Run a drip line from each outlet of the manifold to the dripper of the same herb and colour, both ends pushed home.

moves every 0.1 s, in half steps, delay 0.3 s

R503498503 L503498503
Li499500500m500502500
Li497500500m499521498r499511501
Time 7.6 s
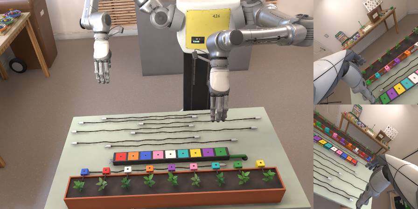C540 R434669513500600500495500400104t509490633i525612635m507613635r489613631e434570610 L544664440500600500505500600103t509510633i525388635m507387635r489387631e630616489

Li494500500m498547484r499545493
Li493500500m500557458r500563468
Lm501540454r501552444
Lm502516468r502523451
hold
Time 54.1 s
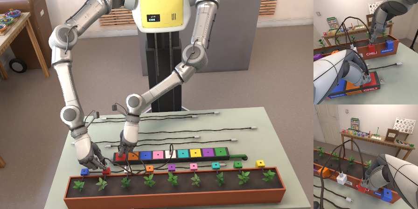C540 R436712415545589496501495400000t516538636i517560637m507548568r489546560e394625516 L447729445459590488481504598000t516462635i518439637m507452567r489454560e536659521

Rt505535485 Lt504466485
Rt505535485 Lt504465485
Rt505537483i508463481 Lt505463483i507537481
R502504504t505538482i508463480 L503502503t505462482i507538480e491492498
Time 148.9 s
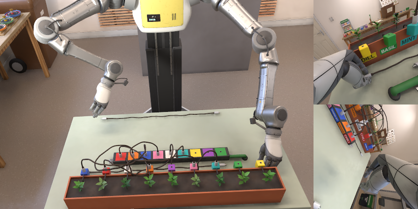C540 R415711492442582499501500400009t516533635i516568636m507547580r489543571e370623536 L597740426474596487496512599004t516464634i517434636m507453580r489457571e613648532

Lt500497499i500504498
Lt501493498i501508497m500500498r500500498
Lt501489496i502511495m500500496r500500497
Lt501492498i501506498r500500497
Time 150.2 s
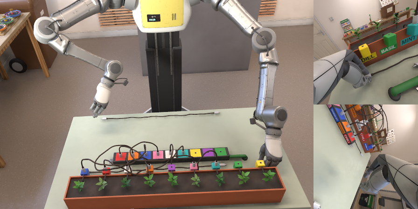C540 R415711492442582499501500400009t516533635i516568636m507547580r489543571e370623536 L597740427475596488497512599000t517461634i517439636m507453574r489456565e613648532

L530506530503500479500t500496499i501509497m500500499r500499500
L522506523504500469500
L518506516507498463500e500498500
L515508511505498462500e491496489
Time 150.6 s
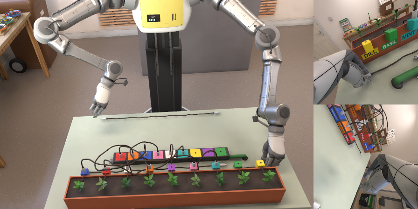C540 R415711492442582499501500400009t516533635i516568636m507547580r489543571e369623536 L603741431482598489499510599000t517460634i517438636m507453573r489456565e619647535

L513508509504498460500t500494498m500500499r500500499e487500488
L515510511504498460500
L516510512505498462500t500495499i502509497
L515510511507498460500
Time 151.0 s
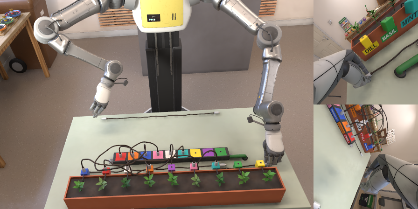C540 R415711492442582499501500400009t516533635i516568636m507547580r489543571e370623536 L607740433508599492500508600000t517461633i517438636m507452573r489455565e619646535

L516512509505498459500t500495499i502511497m500500499r500500499
L516514509504498460500t500493498i501512496m500500498
L516514512504498460500t500491498i501512496m500499498r500499498
L519514512504498460500t500491497i502513495m500499498r500499498
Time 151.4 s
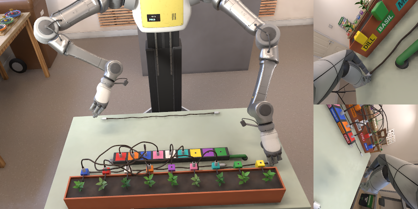C540 R415711492442582499501500400009t516533635i516568636m507547580r489543571e370622535 L611740434535594496500504600000t517461634i518438636m507452572r489455564e616645532

L519516512505498459500t500491497m500499498r500499498
L519516512505498462500t500491497e455524481
L513514509504498469500t500490497i502512496
L512512508503498476500t501490497i502511496m500500499
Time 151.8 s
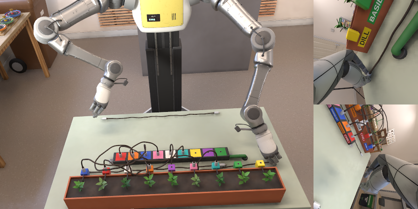C540 R415711492442582499501500400009t516533635i516568636m507547580r489543571e370622535 L615741435559581499499502600000t517461634i517439635m507451569r489454561e610648530

L505512507t501489497
L497510506t500492498i501508498
Lt500497499i500503499
L497508506t500501500i500500499m500500501
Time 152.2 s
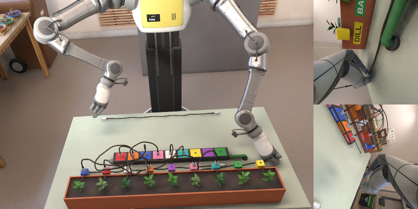C540 R415711492442582499501500400009t516533635i516568636m507547580r489543571e370622535 L616741436572569501499501600001t516463634i517439635m507451568r489454561e605651527

Li500499500
Lt500501500
Lt500501500i500499500
Lt500503500i500497500
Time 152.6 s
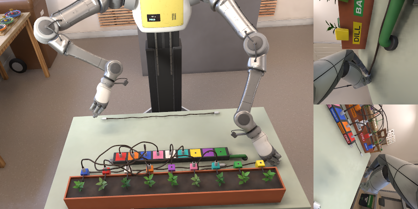C540 R415711492442582499501500400009t516533635i516568636m507547580r489543571e370622535 L616741436572569501498500600003t516464634i517438635m507451569r489454561e604651527

L499508504t499504500i499496500
Li499495500
Lt499504500
Li499495501
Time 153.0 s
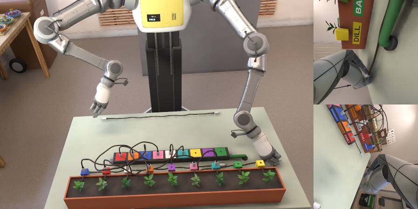C540 R415711492442582499501500400009t516533635i516568636m507547580r489543571e370622535 L616741437572569501498501600006t516466634i517437635m507451569r489454561e604651527

L497502503
L497494503
L497474500t500499500m499502511r500503511
L497452500t501498500r500503510
